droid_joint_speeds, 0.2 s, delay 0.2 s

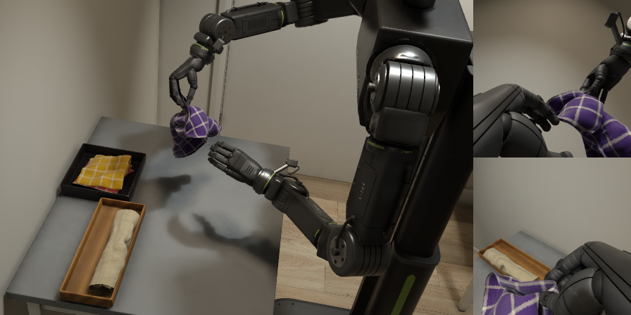R joints 43 47 -57 103 71 -49 38, 501 -95 288, -26 53 -81, 95 30 -11, 0, tips 14 36 103, 19 47 105, 4 44 104, -11 40 103, -23 43 92. L joints 0 25 -64 96 -110 -51 160, 389 -18 219, 70 -64 -32, -61 -30 -74, 33, tips 13 -17 104, 18 -62 105, 3 -64 105, -11 -64 102, -23 -66 92. Torso joints 918. Base. Camera 286 1093 1111, 5 -78 -63, -98 -15 11

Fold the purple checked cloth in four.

[0.00, 0.00, 0.00, 0.00, 0.00, 0.00, 0.00, 1.00, 0.000, 0.000, 0.000, 0.000, 0.000, 0.000, 0.000, 0.000, 0.000, 0.000, 0.000, 0.000, 0.000, 0.000, 0.000, -0.11, -0.22, 0.14, 0.02, 0.42, 0.05, -0.01, 0.58, 0.000, 0.000, 0.000, 0.000, 0.000, 0.000, 0.000, 0.000, 0.000, 0.000, 0.000, 0.000, 0.000, 0.000, 0.000, 0.000, 0.000, 0.000, 0.00]
